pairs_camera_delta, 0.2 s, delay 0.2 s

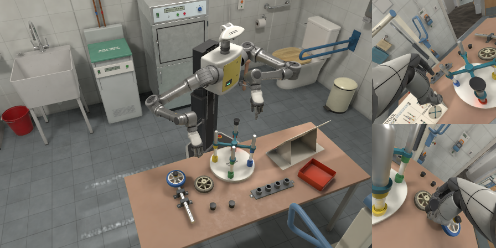R 79 182 1772, 5 78 62, 29 58 -76, 24, tips 15 29 133, 26 68 136, 7 70 135, -11 63 131. L 423 -64 1742, 4 78 62, -14 -61 78, 41, tips 12 -11 134, 16 -90 135, 7 -47 80, -11 -44 71. Base. Camera 2207, -3 -75 -66

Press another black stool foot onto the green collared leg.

R: position x=+44 y=-60 z=-74 rotation rx=-0.2 ry=-5.3 rz=-5.0 grip=-15 thumb thumb_x=+4 thumb_y=+37 thumb_z=-15 index index_x=-4 index_y=-23 index_z=-9 middle middle_x=+0 middle_y=-12 middle_z=-5 | L: position x=+0 y=+0 z=+0 grip=-1 thumb thumb_x=+0 thumb_y=+0 thumb_z=+0 index index_x=+0 index_y=+0 index_z=+0 middle middle_x=+0 middle_y=+0 middle_z=+0 ring ring_x=+0 ring_y=-1 ring_z=-1 | base forward=+0 left=+0 turn_left=+0.0
